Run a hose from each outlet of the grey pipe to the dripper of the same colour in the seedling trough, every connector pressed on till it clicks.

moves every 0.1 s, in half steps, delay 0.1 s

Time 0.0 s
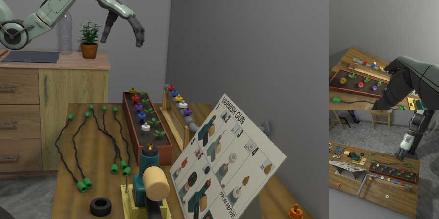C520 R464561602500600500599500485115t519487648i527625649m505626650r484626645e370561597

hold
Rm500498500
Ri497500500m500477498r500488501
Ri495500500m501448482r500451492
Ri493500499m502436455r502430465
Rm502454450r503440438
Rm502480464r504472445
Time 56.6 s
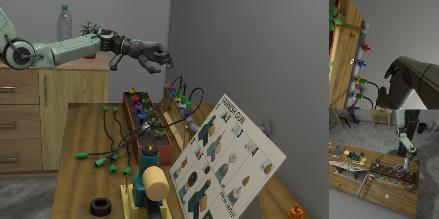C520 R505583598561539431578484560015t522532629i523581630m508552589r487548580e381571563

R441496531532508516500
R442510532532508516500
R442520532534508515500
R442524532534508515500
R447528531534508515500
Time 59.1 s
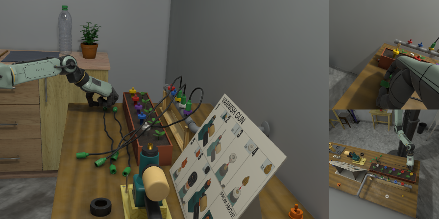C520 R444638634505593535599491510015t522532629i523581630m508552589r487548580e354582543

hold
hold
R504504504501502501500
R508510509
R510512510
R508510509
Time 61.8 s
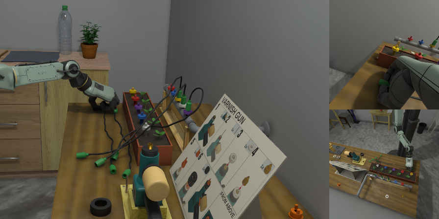C520 R446642633505593536599491509005t522538629i524572631m508552590r487548580e355582544

R500498500t502512494i503486493m500499496r500500496
R500494500t502514493i503486492m500500496
R500490500t502515493i502486493m500500496r500500497
R500486500m500500496r500500497
R500474500m500500496r500500497
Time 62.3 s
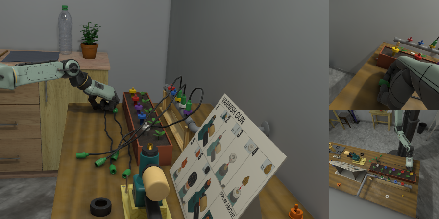C520 R446641633505593536599491509002t522540627i524569630m508552584r487549575e355582544

R497460500m500500496r500501497
R490442504497498497500m500500496r500501497
R483426508495494494500
R478412512489490488500m500501497r500501497
R477404513484486483500
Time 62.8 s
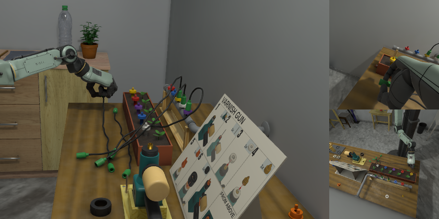C520 R444625634507594533598488513002t522540628i524569630m508552578r487550571e354582543

R474404516481482480500
R471406516479480478500m500501499r500501498
R470406518481482477500
R470408518481482477500
R470408518478480477500
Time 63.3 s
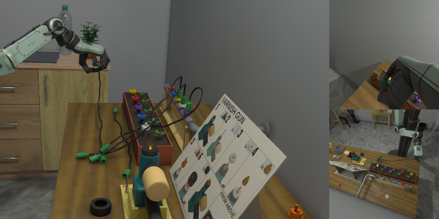C520 R437599638523596519591472532003t522540628i524569630m508554576r487551567e353582546

R470406518478480477500
R477406513479482478500
R491408508479482478500
R521424496479480478500
R551448482479480478500
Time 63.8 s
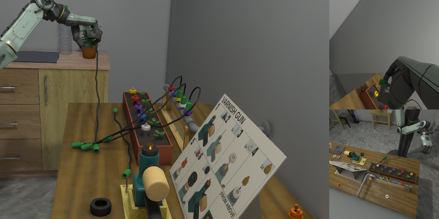C520 R433573641542591505575462554003t522540628i524569630m508554576r487551567e354580554

R572482471479482478500
R579512470481482477500
R579528470479482475500
R576534470479482475500
R573538470481480477500
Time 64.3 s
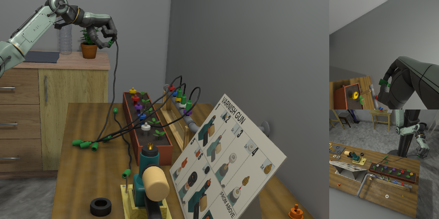C520 R453572632560580497556462574003t523540628i524569630m508554576r487551567e359580552

R573538470481480477500
R576538470482482475500
R576538470482482475500
R573538470479480475500
R573536470479480475500
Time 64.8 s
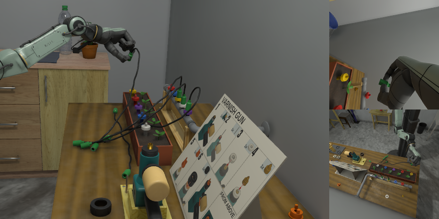C520 R475582624577564495533468589003t523540628i524569630m508554576r487551567e361581546

R572532471482482478500
R569528471484484480500
R564524472484484480500
R559522475484486483500
R559518475485486484500
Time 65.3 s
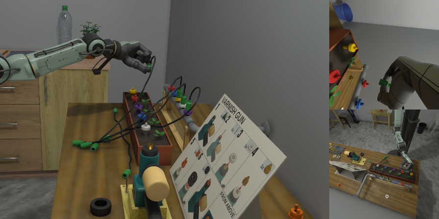C520 R495589616588547499512480597003t523540628i524569630m508554576r487551567e368579545

R563516474486486483500
R569516471488488484500
R569520471489492488500
R566522474493494493500
R551526482
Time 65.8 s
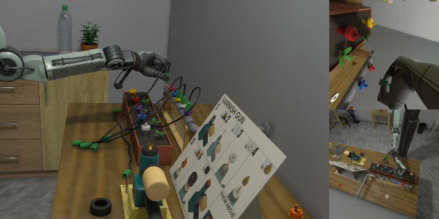C520 R514594608594535504500490600003t523540628i524569630m508554576r487551567e380575545

R530526491
R511520498
R503510497
hold
hold
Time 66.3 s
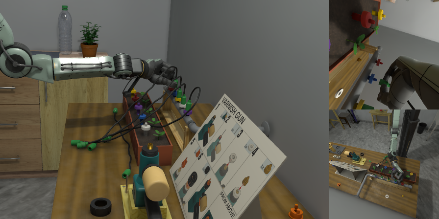C520 R520599606594534504499491600003t523540628i524569630m508554576r487551567e387572545

hold
hold
hold
hold
hold
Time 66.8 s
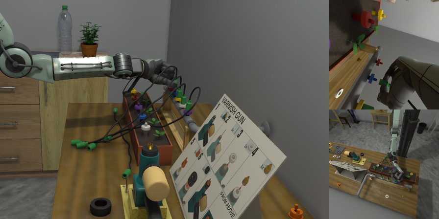C520 R520599606594534504499491600003t523540628i524569630m508554576r487551567e387572545

hold
hold
hold
hold
hold
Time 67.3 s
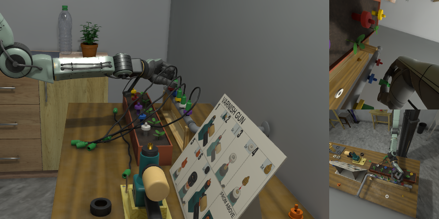C520 R520599606594534504499491600003t523540628i524569630m508554576r487551567e387572545

hold
hold
hold
R500502503499500499500
R501506504
R501508501
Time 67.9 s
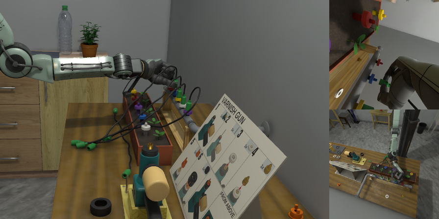C520 R520599607594534504499491600003t523540628i524569630m508554576r487551567e387572546

R500510500
R500510500
R500510500
R500510500
R500512500
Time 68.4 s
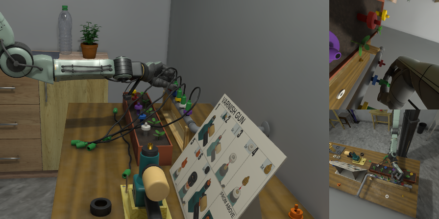C520 R520602607594534504499491600003t522540628i524569630m508554576r487551567e387572546

R499514499
R499516499499500501500
R499520499
R500522500
R500524500
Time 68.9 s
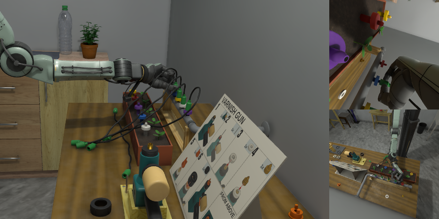C520 R520603607594533504499491600003t521540627i524569630m508554576r487551567e388572546

R499528499
R499532499t504514495i503485492
R500534500
R499532499
R500536500
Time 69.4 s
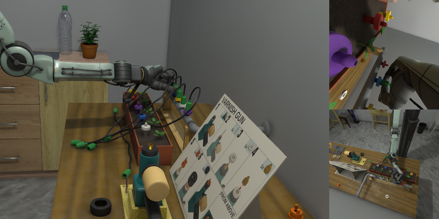C520 R520605607594533504499491600003t520540627i524570630m508554576r487551567e388571546

R500542500
R507506502500500500500
hold
Rt505514494
hold
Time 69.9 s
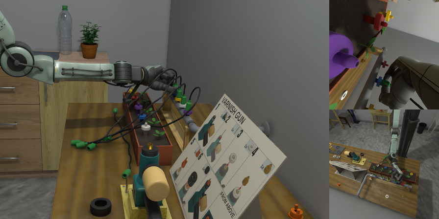C520 R520605607594533504499491600003t519540627i525569630m508554576r487551567e388571546

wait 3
R506506500
hold
R506504500
hold
hold
R503502500
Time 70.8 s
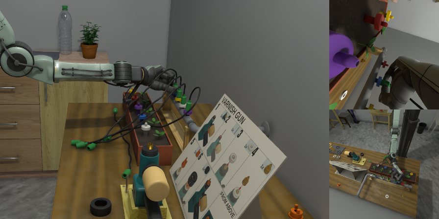C520 R520605607594533504499491600003t519540627i525569630m508554576r487551567e388571546

hold
hold
hold
R500500500
hold
hold
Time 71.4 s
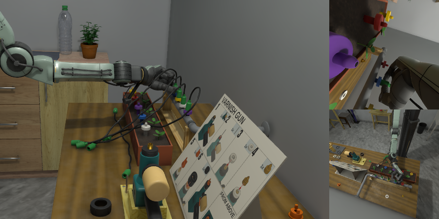C520 R520605607594533504499491600003t519540627i525569630m508554576r487551567e388572546

hold
R503502500t502510496i502490495
R504504502t501503499i501497499
R506506500t500499500i500501500
hold
Rt500499500
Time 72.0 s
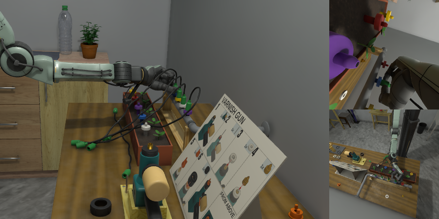C520 R520605607594533504499491600004t519539627i525570630m508554576r487551567e388571546

Rt501498500i500501500
Rt501496501i499503500
Rt502492501i498510500m500499504r500499504
R503502500t503490502i498512500m500498508r500499506
Rt502495501i499507500m500498509r500499508
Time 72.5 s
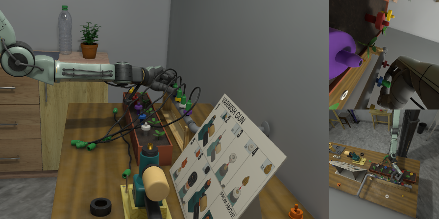C520 R521606607594533504499491600014t520533627i523577630m508553578r487550569e388571546

Rt501501501i500501500m500500507r500499507
Rm500500505r500499506
R496498501m500501504r500499504
R480492499
R465480498
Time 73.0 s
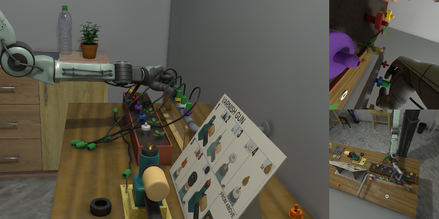C520 R520605607594533504499491600016t522532629i523581630m508552589r487549579e388571546

R453456497
R453436497501502501500
R468428498507506507500
R483426500512512510500
R492428500515514513500t500496500i499504500
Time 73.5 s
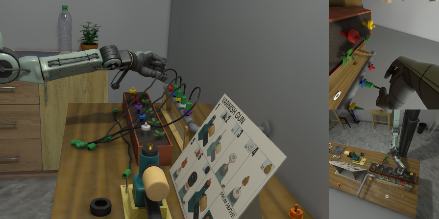C520 R509591606593536502503487599016t522532629i523581630m508553589r487549579e378577544

R496432501518516516500t500492500i499508500
R494434503521520519500t499490503i498510503
R486436505522522520500t497489509i497510509
R477438508523522519500t496490514i497510514
R464446512523520519500t499491515i499507515
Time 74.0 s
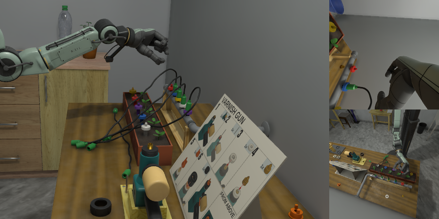C520 R506573607585552494523472593035t520519635i520594637m508553589r487549579e378576546

R453454514523520519500t502493511i500504510
R444466517522522520500i501503504
R440476518523522522500i500503501
R439482519523522522500
R439488519522522520500t500498500
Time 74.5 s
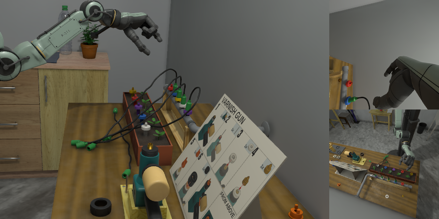C520 R491563611572569492548459578047t521511649i520602649m508553589r487549579e375577550

R437494518522520520500t499498500
R436498519522520520500
R436502519522522520500t499500500
R436508519523522522500
R437514518523520522500
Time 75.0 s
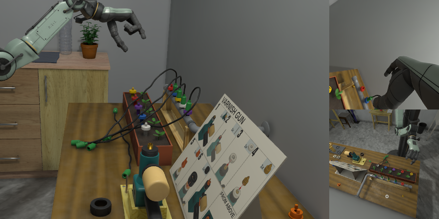C520 R472563617556583496570455556049t520509649i520603650m508553589r487549579e369578552

R440520518522520520500
R443528518522522520500
R447538517523522522500
R454546513523520522500
R463554510522520520500
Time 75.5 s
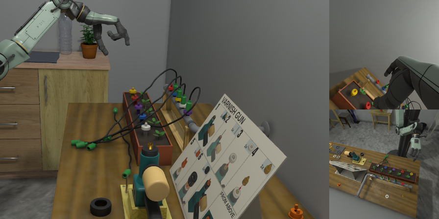C520 R456571622539592507587461529049t520509649i520603650m508553589r487549579e362579552

R471562508521520522500
R481564504521520522500
R490566501523520522500
R494570500525522521500
R497570497522522520500
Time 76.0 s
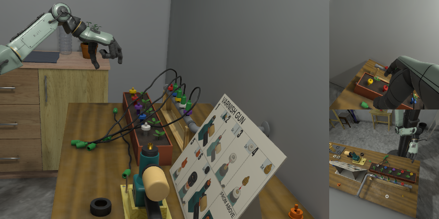C520 R449589624523595521597476504049t520509649i520603650m508553589r487549579e357581548

R500568497522520520500
R501568499523520519500
R501570499523520519500
R501578499522520520500
R501582499519518518500
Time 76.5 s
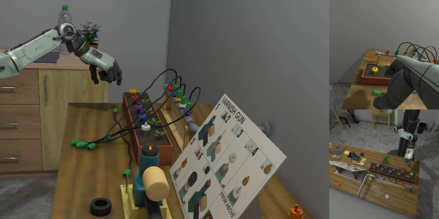C520 R449609624510591539598497481049t520509649i520603650m508553589r487549579e355582544

R504580499514514512500
R506572497508508506500
R506554500
R504534502500500500500
R503514500
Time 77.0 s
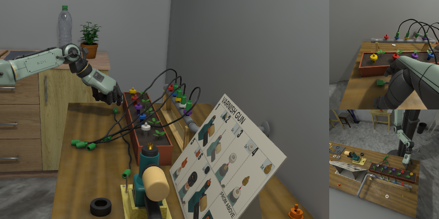C520 R450628625507588547596507472049t520509649i520603650m508553589r487549579e354582542

hold
hold
R500500500
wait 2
R503512500
R506524500
R503532500
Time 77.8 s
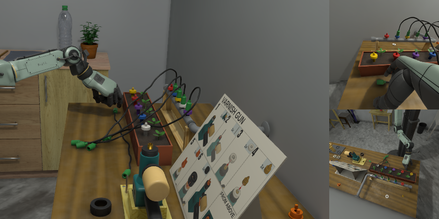C520 R450630625507588546596507473049t520509649i520603650m508553589r487549579e355582543

R493534498
R472522496
R452506496
R448500494
R455500496
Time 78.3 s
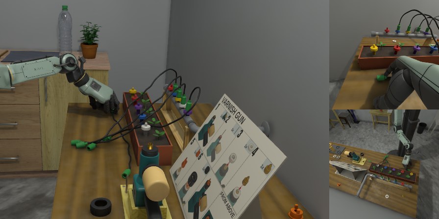C520 R445637624507588547596507472049t520509649i520603650m508553589r487549579e351583540

R469500499
R482498501t500501499i500497497
R492492500t500505494i500493492
R501482501t501509486i501491486
R507478504500492500500t502511481i502491484
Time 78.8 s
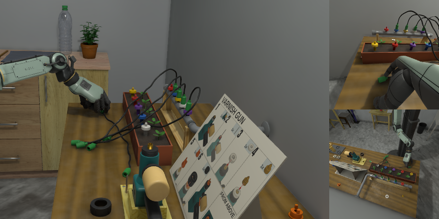C520 R438636624507588547596507472045t520512647i520598646m508553589r487549579e347584536

R510480505500482500500t502509486i502491489
R511488503500474497500t501508493i502491495
R510494502500468497500t500507498i501492499
R510498502500466497500t500508499
R511498503500464494500t500497501i500499500
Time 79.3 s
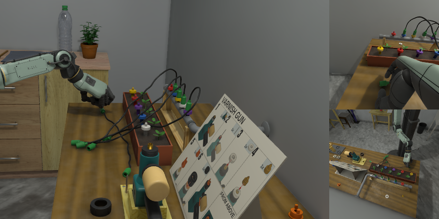C520 R440632625499588547599506491022t522527629i523583630m508553589r487549579e348584536

R511500503500464494500t501503499i501493498m500499497r500500498
R513502502502466496500t500499500i500499500m500499500r500500501
R513502502502470496500t500504499m500500501r500500501
R511500503500476497500t500503499i500499500m500500501r500500501
R510500505500484497500t500507498i501493498m500500497r500500497
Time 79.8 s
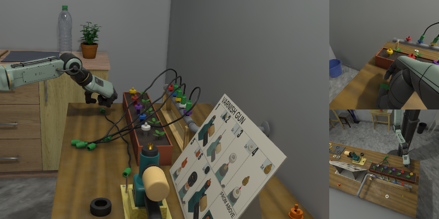C520 R442632626488588545597502524017t522530629i523579630m508552589r487549580e352583537

R506504503500490500500t500501500i500501500m499500500r500499500
R503512503500494500500t500499501m500500501r500500501
R501520501
R499524499
R499522499
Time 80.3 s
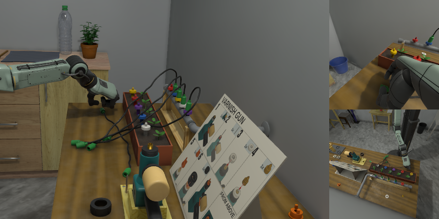C520 R444635626484589544594501533014t522533628i523580630m508552589r487548580e355583539

R500514500
R500504500
hold
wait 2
R501506499499500499500
R503512497
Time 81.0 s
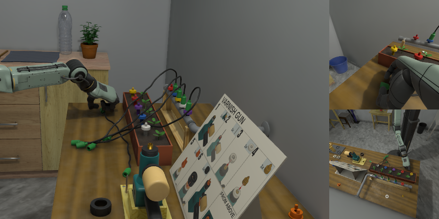C520 R444638626484589544595501533015t522532628i523580630m508552589r487549580e354583539

R503514497499500499500
R504514496499498499500
R503516497
R501516499499500499500
R500510500
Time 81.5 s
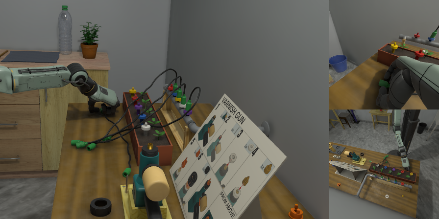C520 R445642625485589542594500534015t522532628i523580630m508552589r487549580e355583539

hold
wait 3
Rt499503501i500497501
Rt499505501i500496501
R500500500t500504500i501495500
Rt500503500i501495500
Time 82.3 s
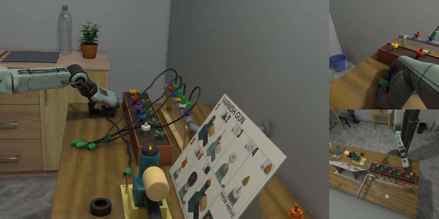C520 R445642625486590542594500533012t522534629i523578631m508552589r487549580e355583539

R500502500i501495500
Rt499502500i500495500
Ri500495500
Rt500500499i500497498
Rt501506497i502492496m500500497r500500497
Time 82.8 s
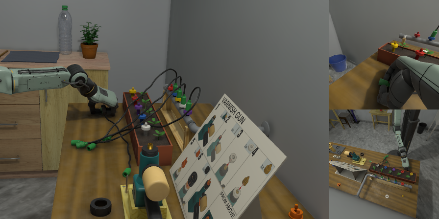C520 R445642625486590542594500533005t522538629i524572631m508552589r487549580e355583539

Rt501512494i502488493m500500496r500500496
Rt500508496i501493496
Rt501505498i501496498m500500496r500500497
Rm500500496r500500497
Rm500500496r500500497
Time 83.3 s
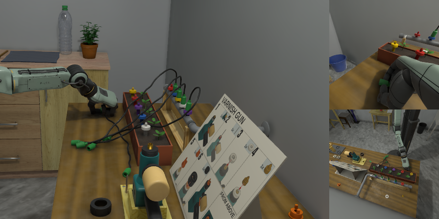C520 R445643625486590542594500533004t522538627i524570630m508552585r487549576e355583539

Rt500505498m500500496r500500497
Rt500507498i501493498m500500496r500501497
hold
Rm500501497r500501497
R500498500
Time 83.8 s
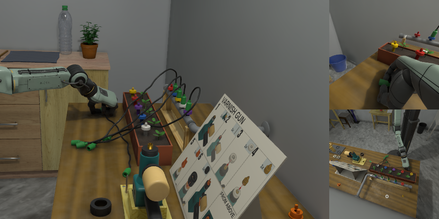C520 R445643625486590542594500533004t522538628i525570631m508552578r487549571e355583539

R500496500
R500494500m500501499r500501498
R500490500
R499480501
R497468506
